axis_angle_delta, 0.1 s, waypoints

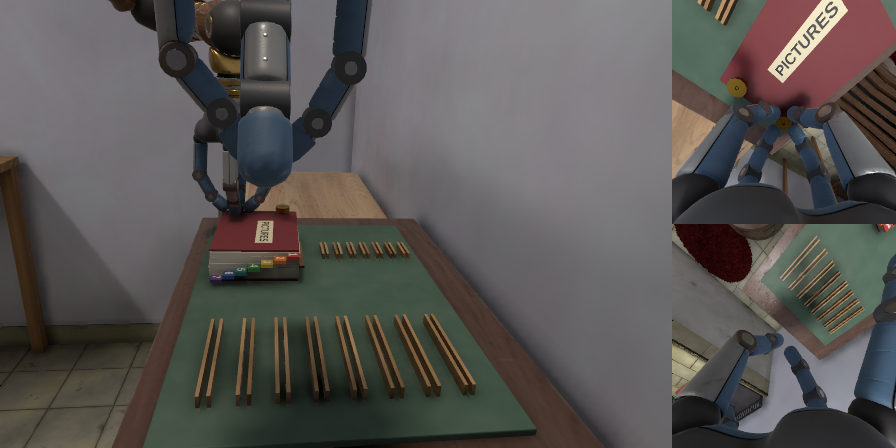R 610 -290 1158, 0 0 -100, 100 0 0, 9, tips 0 -14 179, 146 0 157, 0 14 179, -146 0 158. L 554 195 959, 0 0 -100, -8 -100 0, 22, tips 0 20 179, 21 0 180, 0 -22 179, -22 0 179. Base. Camera 613 -627 1217, 13 93 -34, 99 -12 5

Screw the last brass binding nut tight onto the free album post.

right position: 0.0 0.0 0.0; rotation: -0.78 0.59 -0.18 0.2; gripper: 0.9; thumb: 0.0 0.0 0.0; index: 0.0 0.0 0.0; middle: 0.0 0.0 0.0; ring: 0.0 0.0 0.0
left position: 0.0 0.0 0.0; rotation: 0.01 -0.01 -1.00 1.8; gripper: 1.8; thumb: 0.0 0.0 0.0; index: -0.3 0.0 -0.1; middle: 0.0 0.2 0.0; ring: 0.2 0.0 0.0
base: 0.0 0.0 0.0
